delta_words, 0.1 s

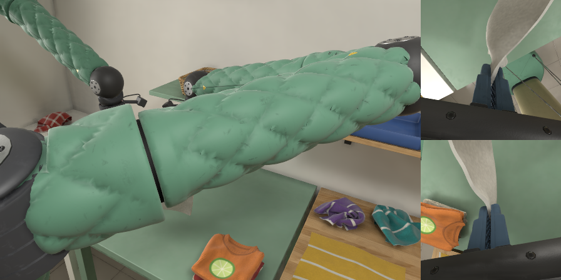R -46 473 830, -12 99 2, -6 -3 100, 3. L -251 466 815, 10 99 0, 31 -3 -95, 3. Base. Camera 1558, 1 46 89, 100 -3 0

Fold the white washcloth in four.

R right 2 up 3 near 3 tipnear 1 ccw 2 tipright 2 close 3 L left 3 down 4 near 4 tipaway 1 cw 3 tipleft 1 close 3 B500500500
